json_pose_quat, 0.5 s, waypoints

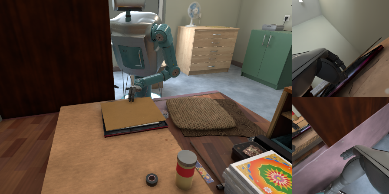R 308 -102 30, -20 81 -54, 91 -4 -40, 96, tips 15 -12 123, 21 106 124, 4 106 125. L 483 175 101, 75 26 -61, -57 -21 -80, 8, tips 17 -34 124, 24 -57 124, 4 -57 123. Camera 1338 709 616, -80 -41 -44, -46 89 2
{"right": {"position": [0.308, -0.102, 0.030], "rotation": [0.437, -0.695, -0.538, -0.191], "gripper": 0.096, "thumb": [0.015, -0.012, 0.123], "index": [0.021, 0.106, 0.124], "middle": [0.004, 0.106, 0.125]}, "left": {"position": [0.483, 0.175, 0.101], "rotation": [0.359, -0.734, 0.514, -0.260], "gripper": 0.008, "thumb": [0.017, -0.034, 0.124], "index": [0.024, -0.057, 0.124], "middle": [0.004, -0.057, 0.123]}}

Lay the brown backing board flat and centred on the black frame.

{"right": {"position": [0.308, -0.102, 0.031], "rotation": [0.437, -0.695, -0.538, -0.192]}, "left": {"position": [0.473, 0.163, 0.095], "rotation": [0.314, -0.749, 0.539, -0.224], "gripper": 0.038, "thumb": [0.014, -0.017, 0.124], "index": [0.022, -0.070, 0.125], "middle": [0.004, -0.071, 0.125]}}
